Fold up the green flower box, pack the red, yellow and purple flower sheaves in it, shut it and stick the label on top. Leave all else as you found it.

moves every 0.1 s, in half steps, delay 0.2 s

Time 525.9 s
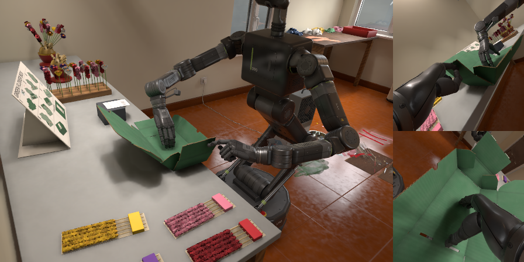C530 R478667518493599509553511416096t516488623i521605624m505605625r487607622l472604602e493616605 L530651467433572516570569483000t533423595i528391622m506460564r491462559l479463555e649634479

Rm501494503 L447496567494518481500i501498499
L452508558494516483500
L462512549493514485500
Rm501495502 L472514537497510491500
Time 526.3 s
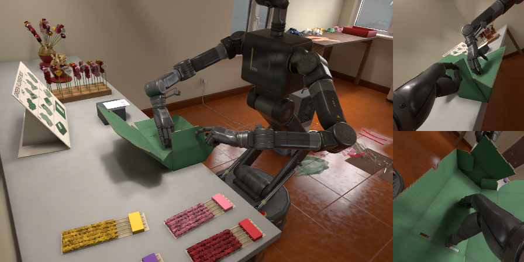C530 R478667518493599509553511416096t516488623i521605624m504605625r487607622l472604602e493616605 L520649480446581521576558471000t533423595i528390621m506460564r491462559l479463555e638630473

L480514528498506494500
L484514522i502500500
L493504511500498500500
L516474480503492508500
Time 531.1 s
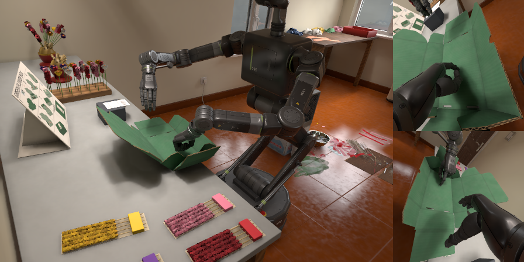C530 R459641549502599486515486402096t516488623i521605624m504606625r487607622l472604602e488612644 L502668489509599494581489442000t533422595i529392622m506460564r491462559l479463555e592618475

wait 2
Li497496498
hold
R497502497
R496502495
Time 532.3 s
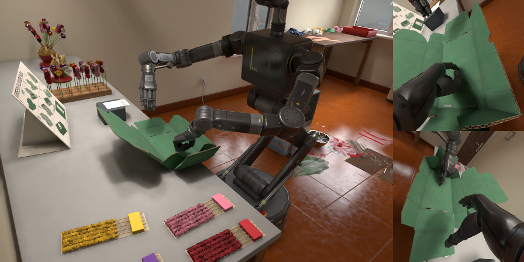C530 R459641548502599486515486402096t516488623i521605624m504606625r487607622l472604602e488612644 L503668489509599494581489442000t533422595i529391621m506460564r491462559l479463555e593618475

Rt553580469i505532477m500538483r497525488l494507495 Li498497499
Rt517589453i504523481m500535480r496528484l491513489 Li498499500
Rt488566461m500520486r497520486l490516486 Li498500500
Rt478536479i501504495m500509492r498510491l494511489
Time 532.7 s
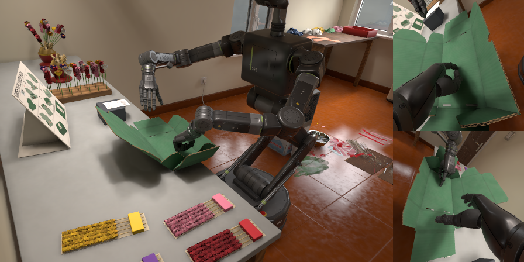C530 R458641548502599486515486402069t578551606i525634607m504637616r486625614l469607601e488612644 L502668489509599494581489442000t533422595i528388620m506460564r491462559l479463555e592618475

Rt488509497i501501499m500502498 Li499500500
Rt497496507i502495506m500476516r500492506l499501499 Li499501501
Rt492489513i502481516m501419517r502450520l502478512 Li499502501
Rt483484515i502476518m501394477r506407498l510436507
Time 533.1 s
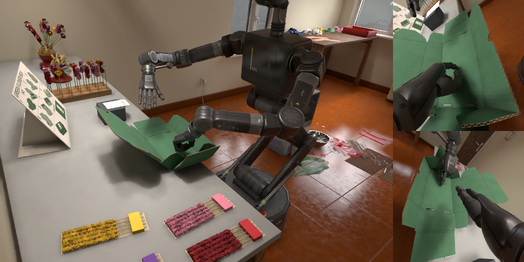C530 R458641548502599486515486402030t560601577i527641600m504650605r483640603l462618591e488612644 L502668489509599494581489442000t533422595i528388620m506460564r491462559l479463555e592618475

Rt474483512i502482512m501420442r507410451l516421475
Rt480490505i501489506r504448441l512446454 Li498503501
Rt490497499i500491504l507482458
Rt498497500m500501493l503500481 Li498503502
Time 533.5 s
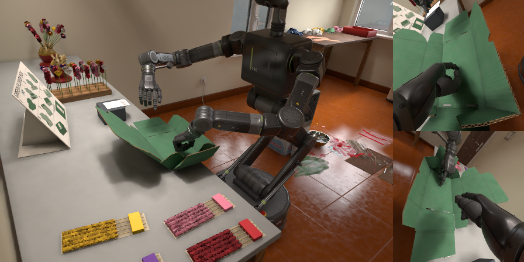C530 R458641548502599486515486402000t539583594i529617618m505540578r489538585l473542586e488612644 L502668489509599494581489442000t533422595i529388621m506460564r491462559l479463555e592618475

Rt499497502r500501494l501501493
R492506503500504500500t500496502r500502496e500496506 Li499504502
R480516509500510500500e501498510
R462530517497520499500t500499500e506504517
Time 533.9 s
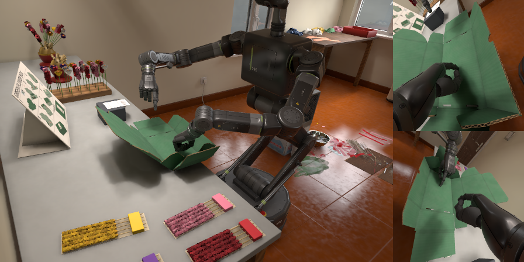C530 R458641548502599486515486402000t533579594i529610621m505541564r490537561l478538555e488612644 L502668489509599494581489442000t533422595i529389621m506460564r491462559l479463555e592618475

R444544523497528499500
R434554529496534499500
R430556530496536501500
R434560518496534501500 Li498504501
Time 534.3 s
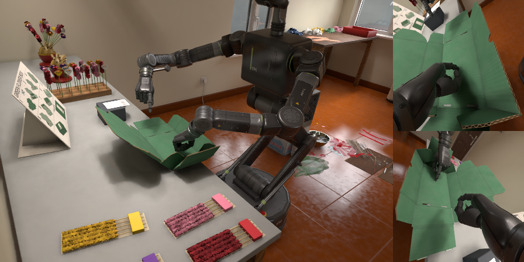C530 R450648552500599485500485401000t533578595i529610621m505541564r490538559l478538554e490614647 L502668489509599494581489442000t533422595i529389621m506460564r491462559l479463555e592618475

R440568497498530501500
R451576472498524501500 Li499503501
R457578455501518502500 Li499504501
R474562450499506503500
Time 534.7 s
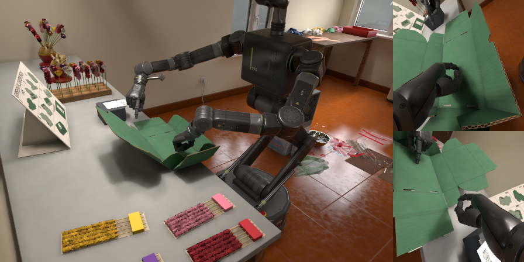C530 R438660554497598483479482404000t533578595i529610621m505541564r490538559l478538554e491618644 L502668489509599494581489442000t533422595i529389621m506460564r491462559l479463555e592618475

R494534451495488504500
R513504470492480503500 Li498505502
R528482497
R542472519496490501500 Li498505502
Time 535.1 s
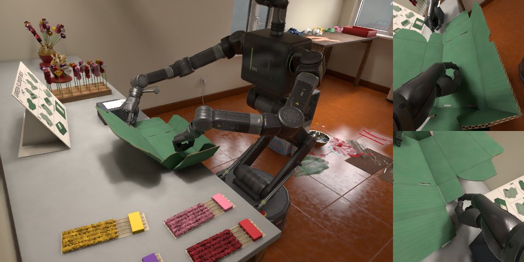C530 R433671546496598481479480404000t533578595i529610622m505541564r490538559l478538554e492622633 L502668489509599494581489442000t533422595i529389620m506460564r491462559l479463555e592618475

R553472524494490502500e506500568 Li498506502
R559474518492488501500i501500500 Li498506503
R563478506490486501500
R563480487490486501500 Li498506503
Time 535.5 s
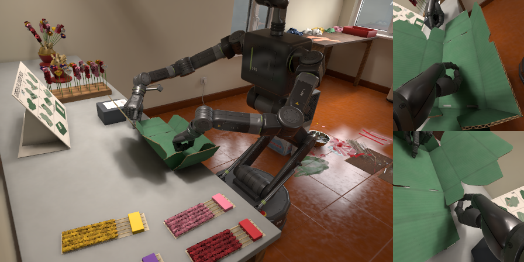C530 R441666548496597477486476404000t533578595i528610621m505541564r490538559l478538554e493622644 L502668489509599494581489442000t533422595i529390621m506460564r491462559l479463555e592618475

R559488469490486501500
R550492455496490499500
R543496445506494498500i501501499 Li499505502
R530498439512498498500
